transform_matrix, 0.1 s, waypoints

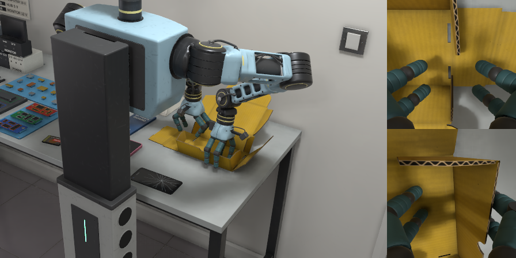R 326 -146 25, -18 0 -98, -98 1 18, 73, tips 19 -46 131, 19 44 131, -19 44 131, -19 -43 131. L 389 11 46, 0 0 -100, -4 100 0, 56, tips 19 36 120, 19 -36 119, -19 -36 119, -19 36 119. Base. Camera -972 -872 986, 73 47 -50, 56 -83 5
right matrix: -0.008 -0.985 -0.175 0.326 -1.000 0.009 0.000 -0.146 0.001 0.175 -0.985 0.025; gripper: 0.073; thumb: 0.019 -0.046 0.131; index: 0.019 0.044 0.131; middle: -0.019 0.044 0.131; ring: -0.019 -0.043 0.131
left matrix: -0.999 -0.040 0.004 0.389 -0.040 0.999 -0.002 0.011 -0.004 -0.002 -1.000 0.046; gripper: 0.056; thumb: 0.019 0.036 0.120; index: 0.019 -0.036 0.119; middle: -0.019 -0.036 0.119; ring: -0.019 0.036 0.119
base: 0.000 0.000 0.000

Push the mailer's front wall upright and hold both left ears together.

right matrix: -0.004 -0.979 -0.206 0.327 -1.000 0.004 -0.002 -0.146 0.003 0.206 -0.979 0.017; gripper: 0.081; thumb: 0.019 -0.053 0.131; index: 0.019 0.043 0.131; middle: -0.019 0.045 0.131; ring: -0.019 -0.054 0.131
left matrix: -0.999 -0.040 0.002 0.391 -0.040 0.999 -0.002 0.010 -0.002 -0.002 -1.000 0.045; gripper: 0.049; thumb: 0.019 0.032 0.124; index: 0.019 -0.033 0.122; middle: -0.019 -0.033 0.122; ring: -0.019 0.033 0.122
